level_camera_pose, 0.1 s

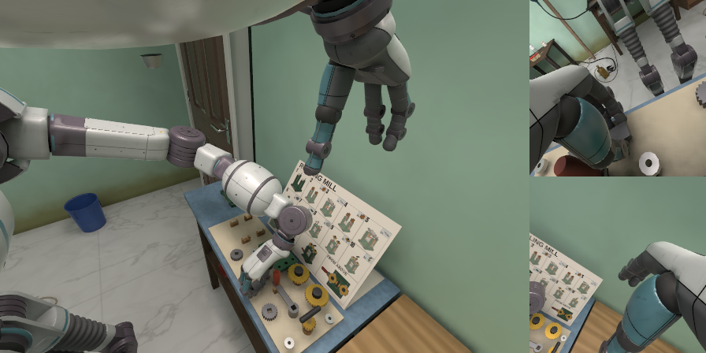R 121 155 302, 0 100 0, 83 0 55, 119, tips 21 -14 152, 30 130 154, 6 130 155. L -29 688 427, -4 100 -3, 79 5 61, 23, tips 22 -37 153, 33 -80 154, 9 -80 154. Camera 721, -1 56 83, 100 1 0
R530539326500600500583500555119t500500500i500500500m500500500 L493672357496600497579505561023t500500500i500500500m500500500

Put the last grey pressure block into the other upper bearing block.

L492665357496600497579505562008t502483495i499508498m500508497
